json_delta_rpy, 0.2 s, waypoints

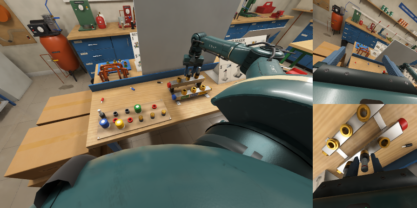R 461 -570 118, 0 1 -100, 68 73 1, 35. L 406 194 509, 88 -42 -23, -36 -90 25, 110. Base. Head -35 50. Camera 93 -45 519, 53 -37 -76, -58 -82 0

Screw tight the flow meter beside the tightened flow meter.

{"right": {"position": {"x": 0.0, "y": -0.1, "z": -0.2}, "rotation": {"roll": 0.0, "pitch": 0.0, "yaw": -5.6}, "grip": 0.18}, "left": {"position": {"x": -0.3, "y": 0.0, "z": -0.3}}, "base": {"forward": -0.1, "left": 0.0, "turn_left": 0.0}, "head": {"pan": 0.2, "tilt": -0.1}}
